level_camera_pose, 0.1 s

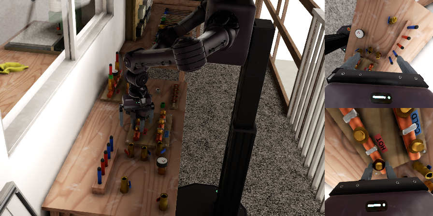R -60 1029 1517, 0 100 0, 87 0 -50, 36. L -56 842 1285, 0 100 0, -97 0 -24, 110. Base. Camera 1097, 3 51 86, 100 -6 0
R485757629500600500587500450036 L486711571500600500403500476110 B500500500

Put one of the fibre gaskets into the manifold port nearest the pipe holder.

R485758629500600500587500450051
